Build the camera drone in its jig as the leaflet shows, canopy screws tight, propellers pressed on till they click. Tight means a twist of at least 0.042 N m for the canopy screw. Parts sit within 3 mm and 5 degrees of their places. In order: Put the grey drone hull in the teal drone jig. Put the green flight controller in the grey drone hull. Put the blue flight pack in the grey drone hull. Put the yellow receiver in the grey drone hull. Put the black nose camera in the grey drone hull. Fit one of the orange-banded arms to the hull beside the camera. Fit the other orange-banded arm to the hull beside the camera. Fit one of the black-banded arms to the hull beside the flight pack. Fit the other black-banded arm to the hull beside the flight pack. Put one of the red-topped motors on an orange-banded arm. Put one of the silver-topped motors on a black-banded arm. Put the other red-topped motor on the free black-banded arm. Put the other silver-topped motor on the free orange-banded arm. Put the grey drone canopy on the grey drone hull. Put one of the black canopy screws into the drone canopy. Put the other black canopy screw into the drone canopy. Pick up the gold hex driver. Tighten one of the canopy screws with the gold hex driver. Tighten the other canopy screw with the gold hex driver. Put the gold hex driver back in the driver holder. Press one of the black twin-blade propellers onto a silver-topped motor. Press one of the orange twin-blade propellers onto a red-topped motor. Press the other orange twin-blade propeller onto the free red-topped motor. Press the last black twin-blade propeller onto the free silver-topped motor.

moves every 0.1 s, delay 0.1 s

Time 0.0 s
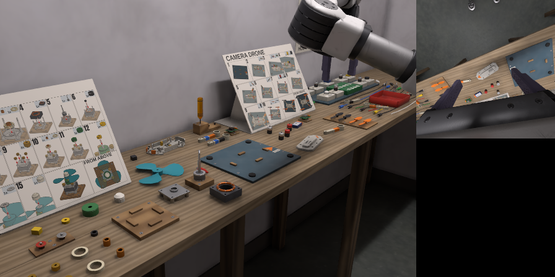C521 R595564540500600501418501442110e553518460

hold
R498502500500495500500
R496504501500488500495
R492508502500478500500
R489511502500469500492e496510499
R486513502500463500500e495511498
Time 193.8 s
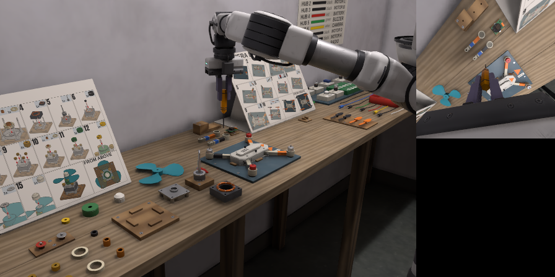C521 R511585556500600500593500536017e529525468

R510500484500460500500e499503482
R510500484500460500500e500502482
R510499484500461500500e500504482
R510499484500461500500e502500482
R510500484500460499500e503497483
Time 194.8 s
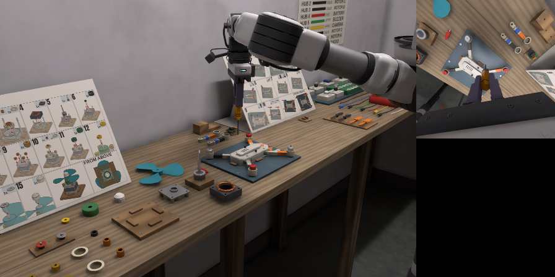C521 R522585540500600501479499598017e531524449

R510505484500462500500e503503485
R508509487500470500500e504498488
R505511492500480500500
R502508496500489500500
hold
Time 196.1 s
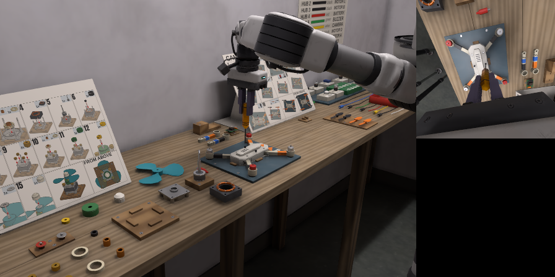C521 R526589532500600501428499570017e533524441

R500502501500518500500
R500503501500523500500
R500503501500520500500
R500502500500514500500
R500501500500507500500
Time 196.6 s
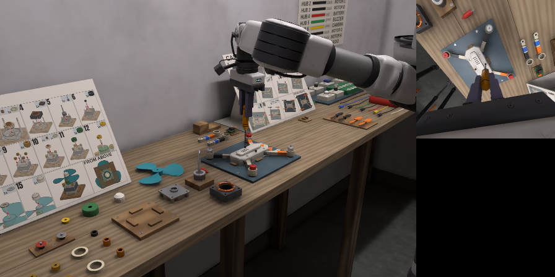C521 R526590533500600501452499588017e532527442

R500502500
R500504500
R500505500500504500500
R500504501500523500500
R500502501500544500500
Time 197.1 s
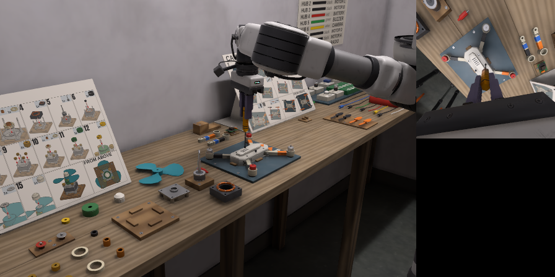C521 R526592533500600501460499592017e532528442

R500501501500555500500
R500501500500557500500
R500501500501557500500e497516499
R500501500501558500500
R500501501500558500500
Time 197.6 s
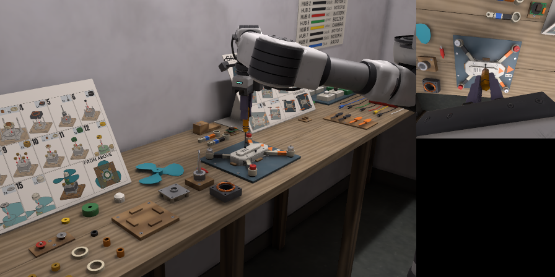C521 R526592533500600501554499584017e530534442

R500501501500557500500
R500501501500557500500
R500501500501558500500
R500501500501558500500
R501501500500558500500
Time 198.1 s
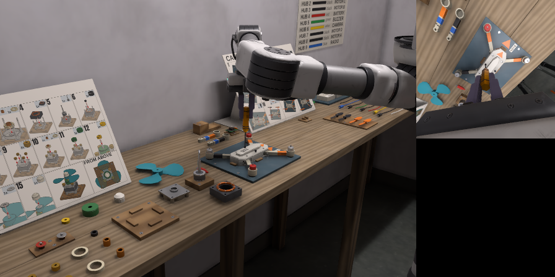C521 R526592533500600501599500486017e529541442

R501501501500557500500e498512501
R500501500500557500500
R500501500500558499500
R500501500500558500500
R501501500500558500500
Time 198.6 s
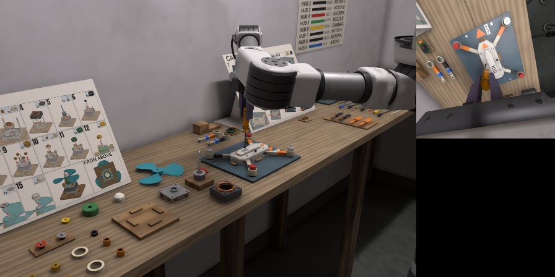C521 R526592533500600501549501413017e528545442

R500501500500557500500
R500501500500557500500
R500501500500558500500e500500500
R500501500500558500500e501492499
R500501500500557500500
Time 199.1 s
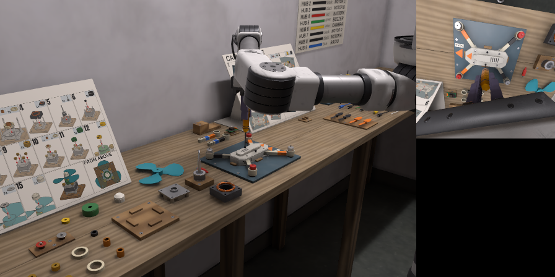C521 R526592533500600501450501414017e528548443

R500501500500557500500
R500501500500554500500
R500501500500535500500
R500501500500514500500
hold
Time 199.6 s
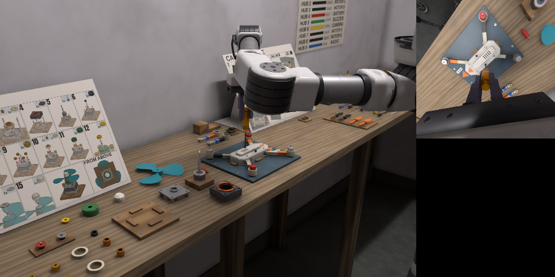C521 R526592533500600501403500477017e528548442

hold
R500498500
R500495500500496500500
R500494500500475500500
R500496500500453500500
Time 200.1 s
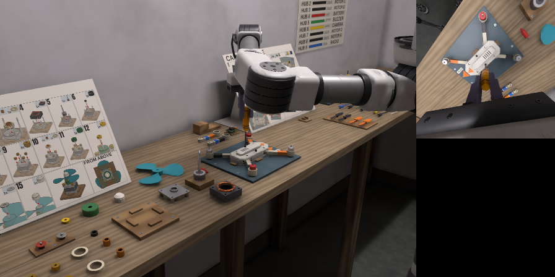C521 R526591533500600501404500473017e528547443

R500499500500442500500
R500500500500440500500
R500500500500439500500
R500500500500439500500
R500500501500439500500
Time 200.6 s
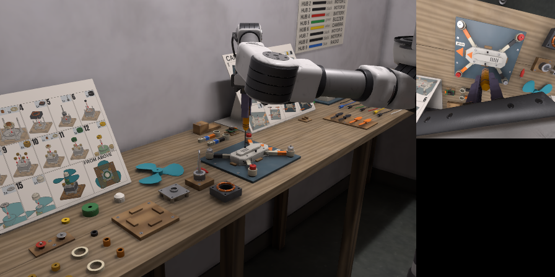C521 R526591533500600500475500403017e529542442

R500500501500439499500
R500499501501440500500
R500499500500440500500
R500500500500439500500
R500500500500439500500
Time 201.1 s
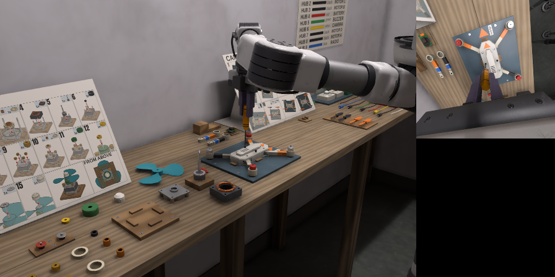C521 R526591533500600500574500432017e530536442

R500500500500439500500
R500500500500439500500e503489499
R499500500500439500500
R499500500500439500500
R499499499500439500500
